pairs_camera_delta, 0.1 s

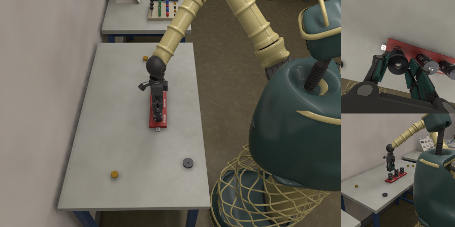R -63 -57 1354, -1 63 78, -2 -78 63, 49. Base. Camera 1153, 1 -64 -77

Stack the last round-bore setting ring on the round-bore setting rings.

position x=-2 y=+4 z=-1 rotation rx=-0.5 ry=-0.2 rz=+0.2 grip=-10 | base forward=+0 left=+0 turn_left=+0.0
